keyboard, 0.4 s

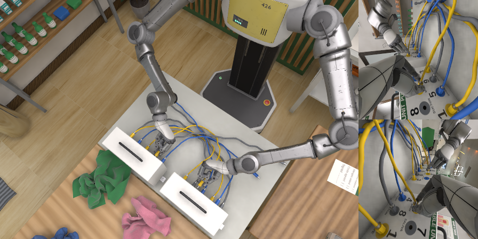R -181 1143 281, -49 58 -65, 80 0 -60, 1, tips 16 37 135, 17 61 137, 7 49 68, -12 47 60. L 7 1144 146, -52 58 -63, 77 0 -64, 1, tips 17 -39 135, 19 -63 137, 7 -49 68, -12 -47 60. Base. Camera 1252, -7 93 35, 100 8 0

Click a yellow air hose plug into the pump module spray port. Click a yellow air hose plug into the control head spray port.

R> x1 L> a6 f1 s5 x1
